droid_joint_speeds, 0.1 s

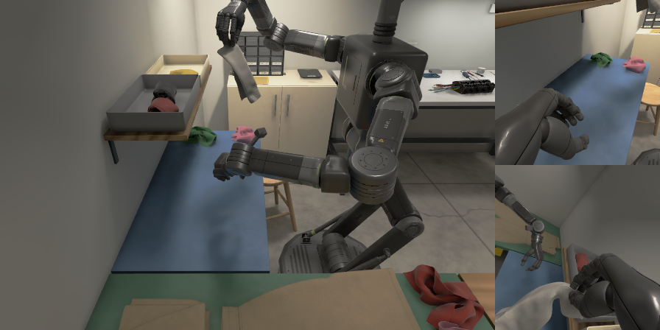R joints 92 33 -48 91 98 -81 -5, 472 -63 1316, 11 23 -97, 38 89 25, 1, tips 17 41 122, 21 57 125, 4 58 125, -12 53 122, -28 55 110. L joints 58 61 -67 91 117 -53 -20, 458 224 976, -28 -43 -86, -77 63 -7, 23, tips 15 -28 124, 21 -66 126, 4 -66 125, -13 -66 122, -27 -69 109. Torso joints 369. Base. Camera 430 1033 1538, -1 -84 -55, -100 1 0

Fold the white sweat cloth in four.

[-0.04, -0.15, -0.17, -0.07, 0.18, 0.02, -0.42, 1.00, 0.000, 0.000, 0.000, 0.000, 0.000, 0.000, 0.000, 0.000, 0.000, 0.000, 0.000, 0.000, 0.000, 0.000, 0.000, -0.03, -0.10, 0.05, -0.02, 0.24, 0.06, 0.29, 0.76, 0.000, 0.000, 0.000, 0.000, 0.000, 0.000, 0.000, 0.000, 0.000, 0.000, 0.000, 0.000, 0.000, 0.000, 0.000, -0.038, 0.000, 0.000, 0.00]
